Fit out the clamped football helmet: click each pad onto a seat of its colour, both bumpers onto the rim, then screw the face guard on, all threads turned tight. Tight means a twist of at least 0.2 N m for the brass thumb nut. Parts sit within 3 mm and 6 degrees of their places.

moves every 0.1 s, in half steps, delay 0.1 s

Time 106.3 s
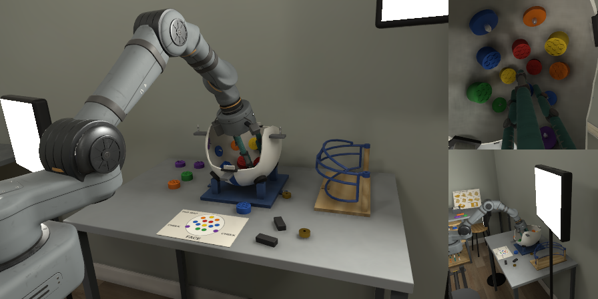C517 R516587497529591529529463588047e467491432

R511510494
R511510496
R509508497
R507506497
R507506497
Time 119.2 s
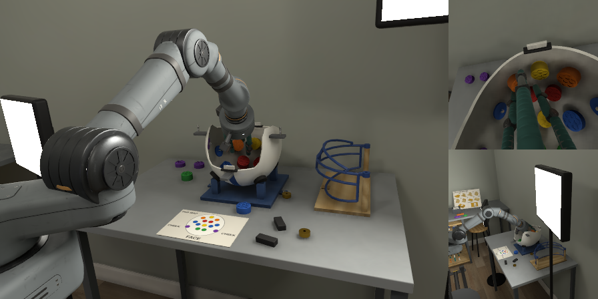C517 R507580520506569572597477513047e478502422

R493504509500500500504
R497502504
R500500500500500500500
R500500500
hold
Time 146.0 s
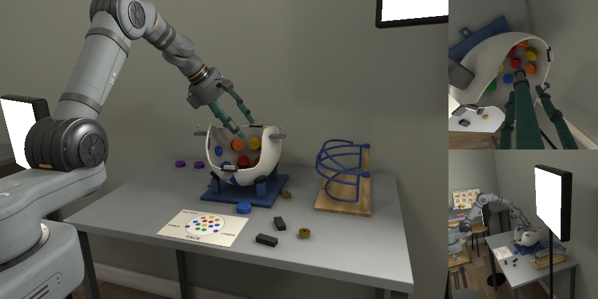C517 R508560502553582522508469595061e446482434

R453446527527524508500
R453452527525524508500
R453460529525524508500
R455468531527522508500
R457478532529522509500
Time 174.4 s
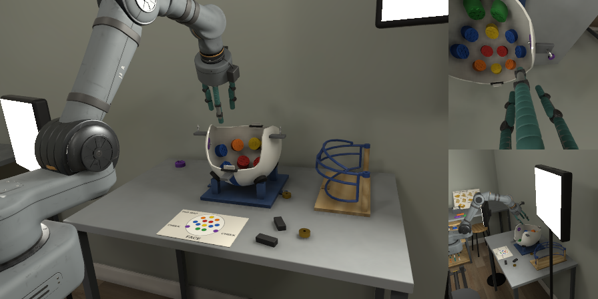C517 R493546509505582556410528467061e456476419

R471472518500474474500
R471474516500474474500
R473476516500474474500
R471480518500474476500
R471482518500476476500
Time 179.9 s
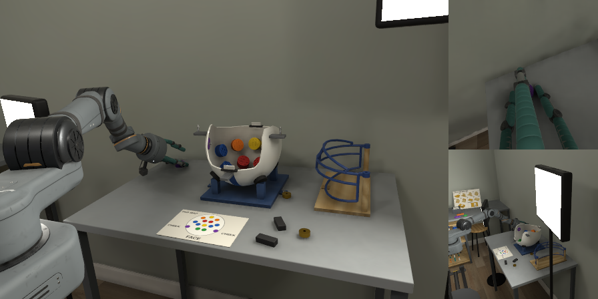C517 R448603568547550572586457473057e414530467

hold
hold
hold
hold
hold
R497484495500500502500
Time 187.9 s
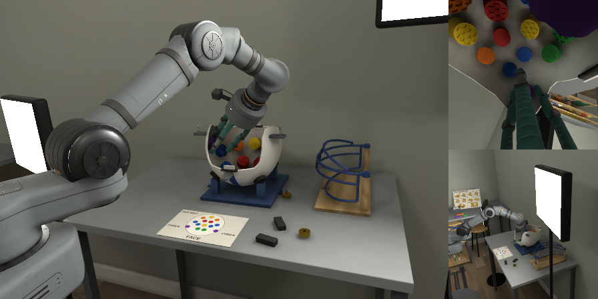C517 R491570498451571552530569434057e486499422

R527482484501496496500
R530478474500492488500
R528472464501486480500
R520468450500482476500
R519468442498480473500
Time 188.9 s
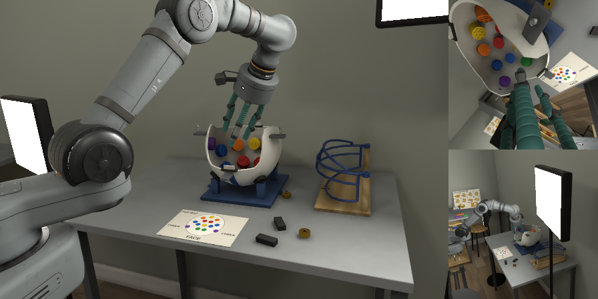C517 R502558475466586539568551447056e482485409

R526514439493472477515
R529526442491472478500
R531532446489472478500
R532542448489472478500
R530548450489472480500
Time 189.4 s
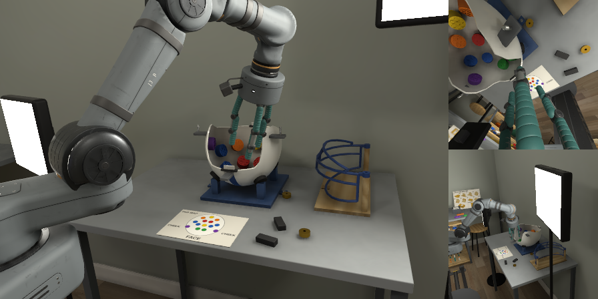C517 R510563458478594526588530465069e481482403

R529556454489472482500
R527562456489472482500
R525568457489472482500
R523570459487472482500
R517570466486474486500
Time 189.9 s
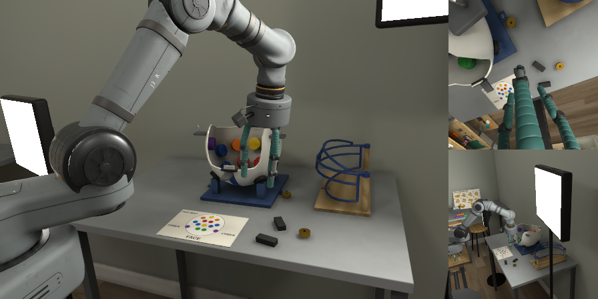C517 R517579445490599511599511489072e482483403

R512566474488476488500
R509554483491482491500
R503538492495488493500
R500520498497494495500
hold
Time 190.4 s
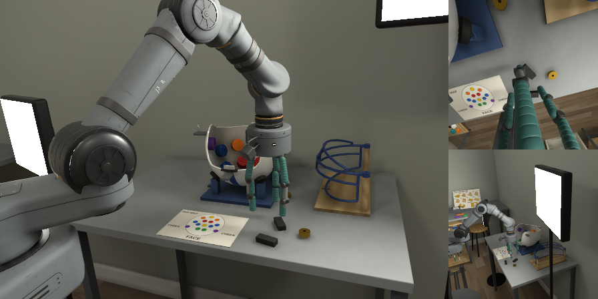C517 R520595439499600501600501508072e485487407

hold
hold
R500516498
R500532498
R500538500
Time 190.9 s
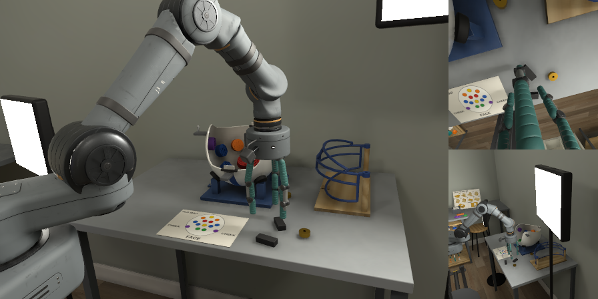C517 R520597439500600500600500509072e485488408

R502534500
R500526500
R500518500
R500510500
R500504500500498500480
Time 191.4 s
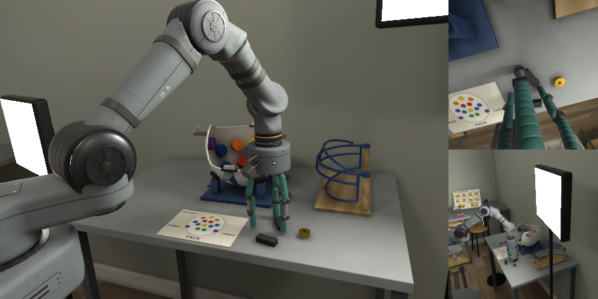C517 R520605439499600500600501508072e488492410

R500502500
R500502500
R500502500
hold
hold
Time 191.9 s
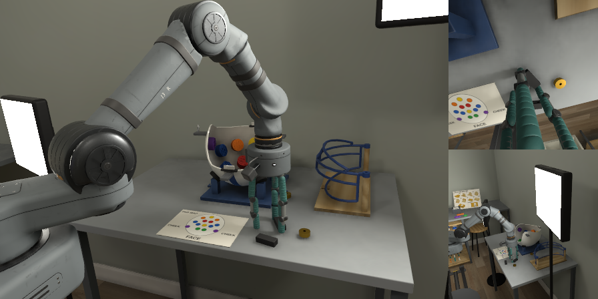C517 R520606439500600500600500509057e488492411

hold
R500502500500500500505
R500492500502502500500
R500476500502504500500
R503460505506508499500
R508448511511516496500
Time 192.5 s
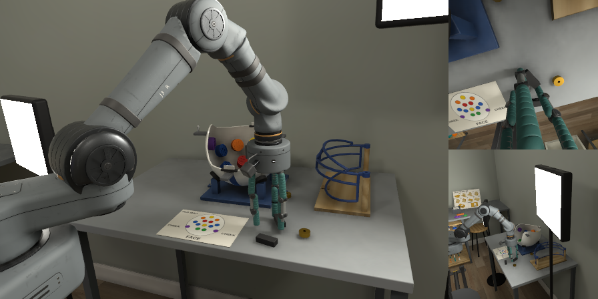C517 R520603439500600501600500507056e487490410

R516442517517522495500
R523436524521526495500
R526434528521528497500
R528436531523528497500
R529438533523528497500
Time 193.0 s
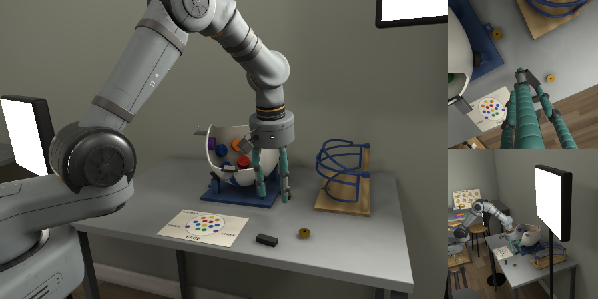C517 R526586445507598518599496483056e482482402

R531438533525528498500
R531440533524528500500
R532440531524528502500
R531440533524526502500
R531442533526524502500
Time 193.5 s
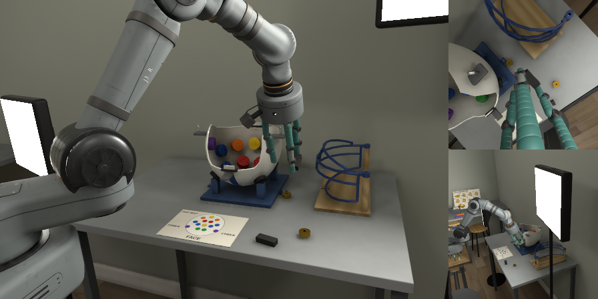C517 R534570453514593534591501459056e479478396

R531444535526526504500
R533444535528526504500
R530446539527524506500
R532448539527522506500
R532450543527522506500
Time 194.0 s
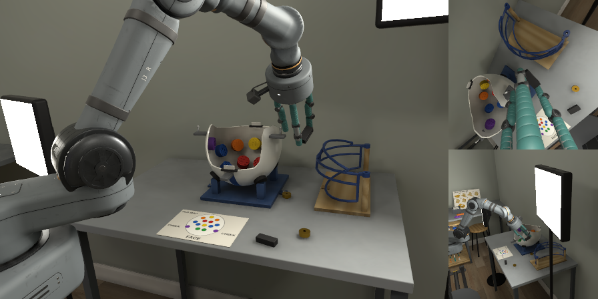C517 R543553464521582553577520439056e479477394

R531450545527522508500
R529450545529522509500
R529450545529522509500
R528450541527520508500
R525452536525516510500
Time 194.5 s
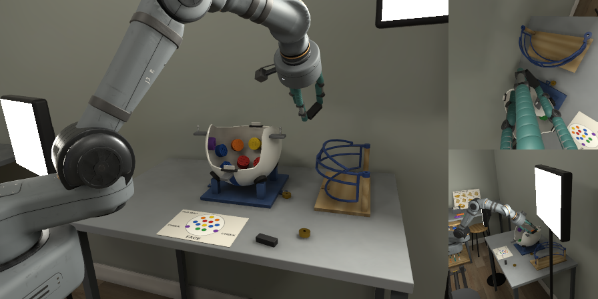C517 R552540476528568568561542433056e481479395

R517458531521512507500
R513466520516510504500
R508476511510506504500
hold
R502498500502500500500
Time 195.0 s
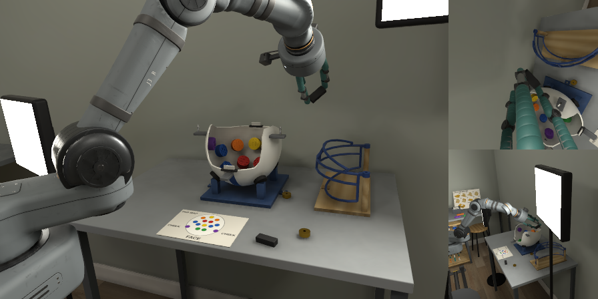C517 R556530482531559574552555435056e483480396

hold
hold
hold
B500503500
B500513500
B500527500
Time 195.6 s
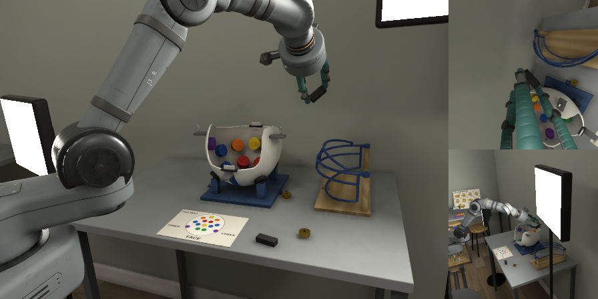C517 R556530482531559575552555435056e483480396

B500540500
B500550500
B500557500
B501560500
B501558499
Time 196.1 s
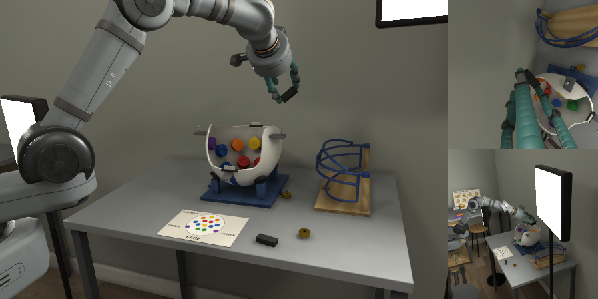C517 R538530489531559575552555435056e462480405

B500553499
B500544500
B500532500
B500519500
hold
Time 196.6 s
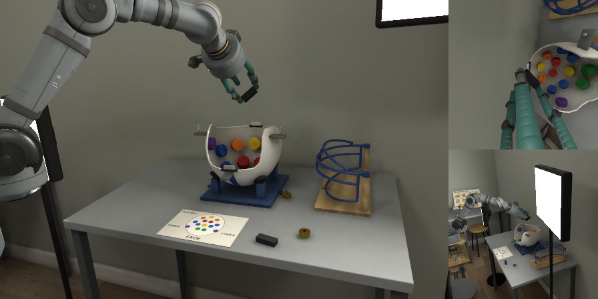C517 R510530501531559574552555435056e437480416

hold
B500500500
hold
hold
hold
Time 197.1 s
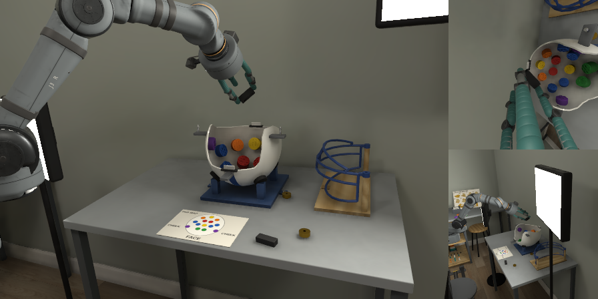C517 R509531501531559575552556435056e436480416

hold
hold
hold
R501500506506504503500
R504500511511506506500
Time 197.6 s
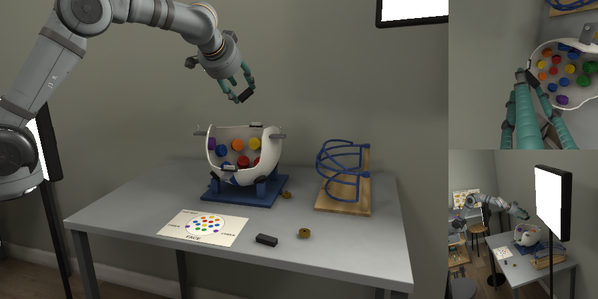C517 R508530501531559575552555435056e435480416

R507504517517508507500
R511510522523512510500
R512514526526514514500
R514518526530514515500
R516520529532512515500
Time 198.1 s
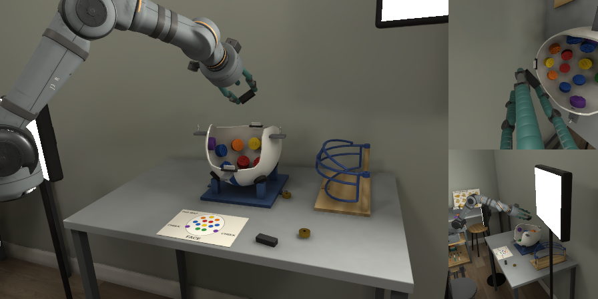C517 R511532507534548581540570441056e437482417

R517524531532512517500
R517524535532510517500
R517524537532510517500
R519526535532510517500
R519528537532508517500
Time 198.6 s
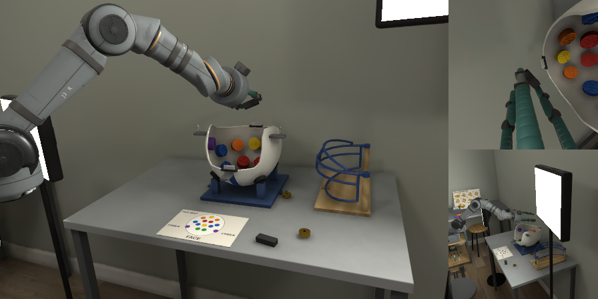C517 R515539515537528589522590462056e444490422

R519532537532506517500
R519534535531504519500
R515532533528504516500
R510528526524502514500
R505522517519502511500
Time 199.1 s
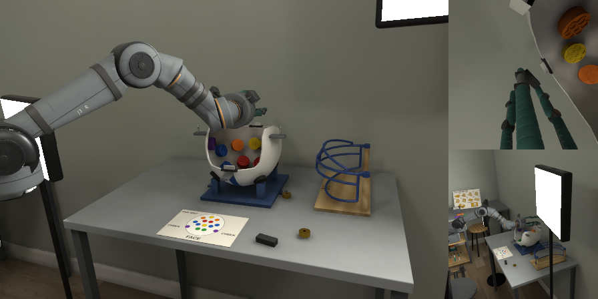C517 R521548525538508592505599489056e452507431

R505518507513502508500
R502510502508500503500
hold
hold
hold
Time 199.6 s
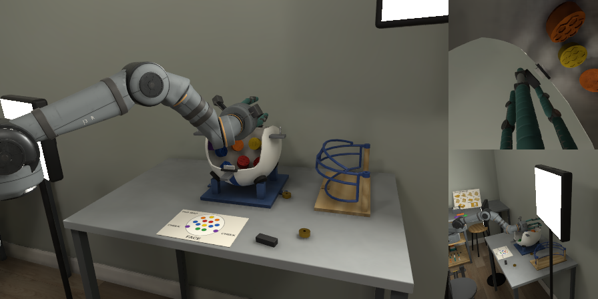C517 R522552527539500592500600501056e454516433

hold
hold
R496500501
hold
R498500502
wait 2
R500508500
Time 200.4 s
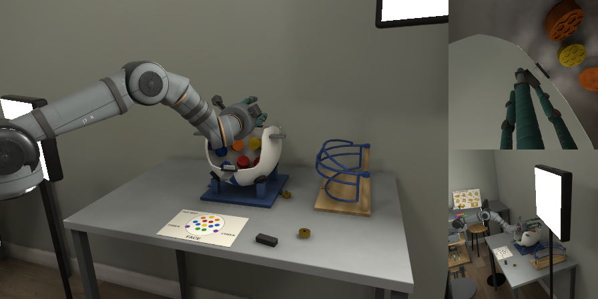C517 R521552528539500592500600500056e454515433

R498514500
R500514500
R500512500
R500510498
R500512498
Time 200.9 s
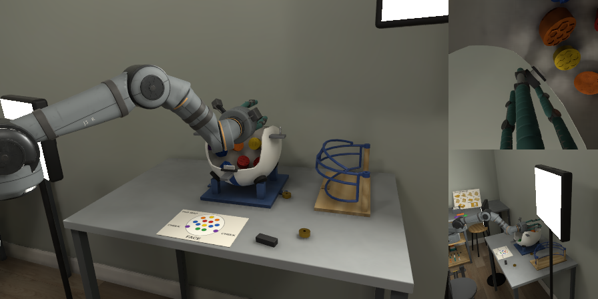C517 R521554528539499592500600501056e455517434

R500510500
R500506502
R500506502
R500506500
hold
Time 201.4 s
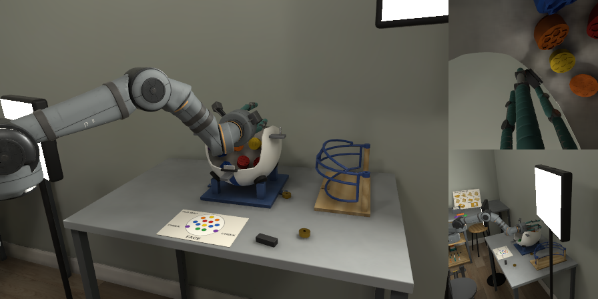C517 R521556527539500592500600501056e455519434

hold
R500516500495500503490
R498524500493500505500
R496536499491500505500
R496544499489500506500
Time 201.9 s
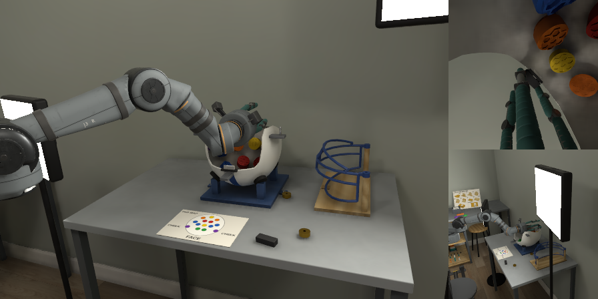C517 R521556527539500592499600500056e455519434

R496546499
R496544499489500506506
R498528500491500505500
R500514500495500503500
R500512500498500502500
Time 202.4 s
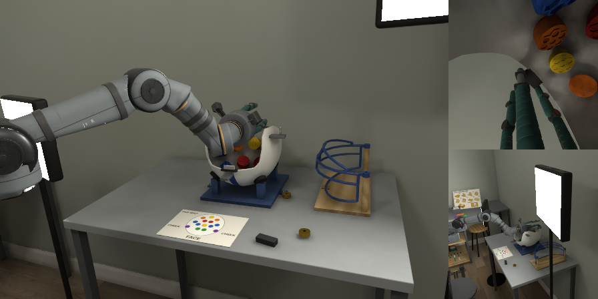C517 R521557527539500592500600500056e455519434

hold
hold
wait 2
R500504502
R500498502500500500500
hold
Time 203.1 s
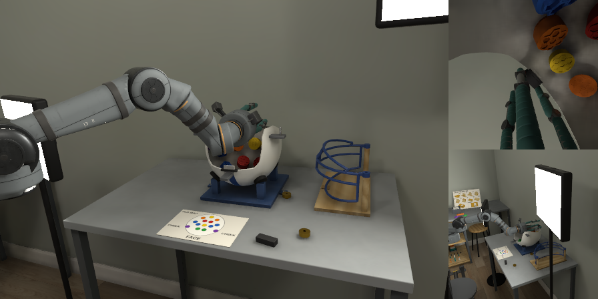C517 R521557527539500592500600500056e455519434

hold
hold
hold
R500500500502500500511
R500500500500500500500
R498494498
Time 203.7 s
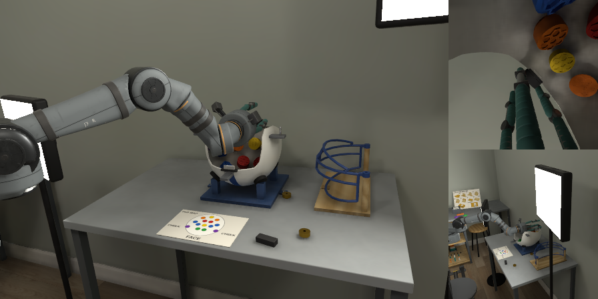C517 R521557527539500592500600500061e455518434

R499484494
R497476491500500502500
R498472488497500504500
R497474483492500511500
R496480475489500521500
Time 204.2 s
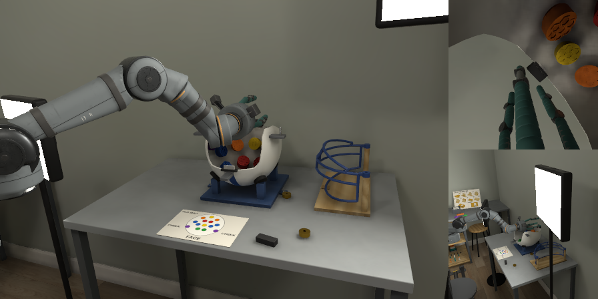C517 R520551525539503592497600498067e454513433

R492484460484502526500
R490488448481502529505
R487490439481502531500
R488494435481504531500
R486498433481504529500
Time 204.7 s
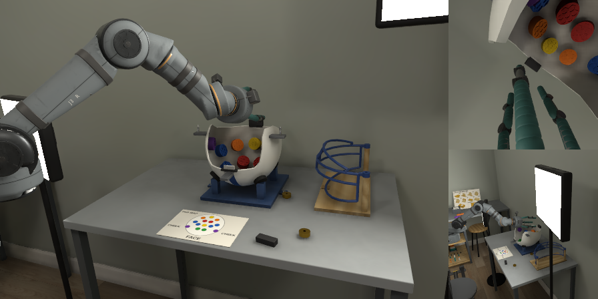C517 R517547512537526589471594484072e449496423

R486502433479504529500
R488504431479506529500
R491506430479508529500
R491512430479508529500
R493514430479510529500
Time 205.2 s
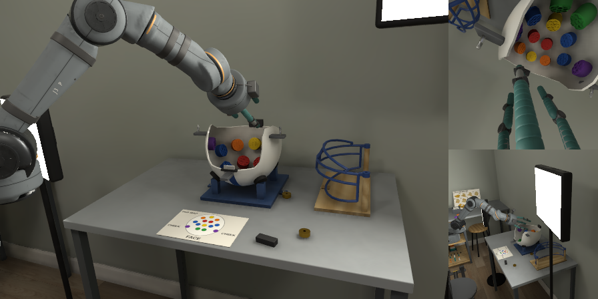C517 R513548493532551580445579471072e443484412

R497516429480512527500
R499518429478512527500
R501524429478512527500
R503526432478512527500
R503528432478514525500
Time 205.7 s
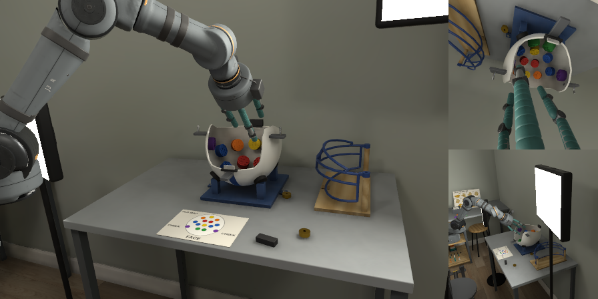C517 R512552474524572565424556466072e442481406

R505532430476516525500
R504534434476516523500
R504536434476516523500
R504538436476516523500
R506540434475518520500
